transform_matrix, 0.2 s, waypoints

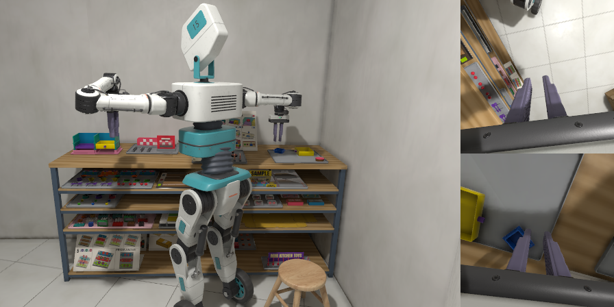R 95 -692 110, 1 0 -100, 55 83 1, 24. L 350 331 240, 0 0 -100, -48 88 0, 22. Base. Camera -1100 1081 565, 65 -71 -26, -73 -68 2
right matrix: -0.834 0.551 0.005 0.095 0.551 0.834 0.004 -0.692 -0.002 0.007 -1.000 0.110; gripper: 0.024
left matrix: -0.876 -0.482 0.002 0.350 -0.482 0.876 0.002 0.331 -0.002 0.001 -1.000 0.240; gripper: 0.022
base: 0.000 0.000 0.000

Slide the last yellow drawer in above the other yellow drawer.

right matrix: -0.799 0.601 0.005 0.060 0.601 0.799 -0.005 -0.731 -0.007 -0.001 -1.000 0.096
left matrix: -0.876 -0.482 0.001 0.350 -0.482 0.876 0.003 0.332 -0.002 0.002 -1.000 0.240
